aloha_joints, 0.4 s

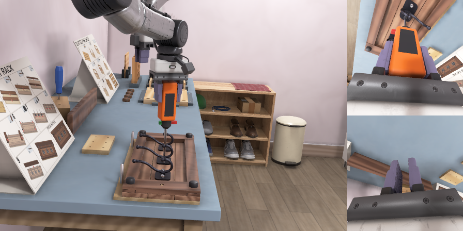R joints -46 61 -39 136 1 -65 28, 20 -290 229, 0 0 -100, -64 77 0, 15. L joints 7 53 -123 127 -20 -78 44, -90 239 202, 0 0 -100, 95 32 0, 42. Torso joints 763. Base. Camera -96 1432 462, -1 -97 -25, -100 0 6
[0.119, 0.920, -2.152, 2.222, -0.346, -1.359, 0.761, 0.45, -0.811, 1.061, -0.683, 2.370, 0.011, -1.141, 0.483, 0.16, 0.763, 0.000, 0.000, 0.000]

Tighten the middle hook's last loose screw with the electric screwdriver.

[0.084, 0.936, -2.164, 2.269, -0.390, -1.406, 0.758, 0.34, -0.811, 1.061, -0.683, 2.369, 0.011, -1.140, 0.483, 0.16, 0.763, 0.000, 0.000, 0.000]
